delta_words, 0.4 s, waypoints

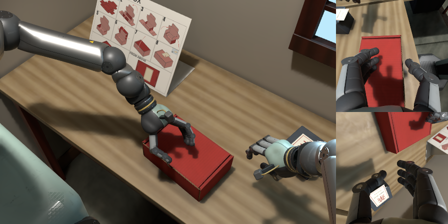R 245 825 495, -27 82 50, -47 -57 68, 24, tips 0 -22 145, 23 20 147, 0 20 147, -23 20 147. L 19 854 547, 55 70 -45, -72 12 -68, 60, tips 0 40 145, 23 -37 146, 0 -38 146, -23 -44 147. Base. Camera 990, -1 78 63, 100 1 0

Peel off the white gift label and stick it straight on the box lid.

R left 14 up 30 near 46 tipaway 5 cw 33 tipright 6 open 1t500500500i500500500m500500500r500500500 L right 8 up 14 away 47 tipaway 15 cw 27 tipright 6 close 34t500482500i500518500m500518500r500519500 B500500500
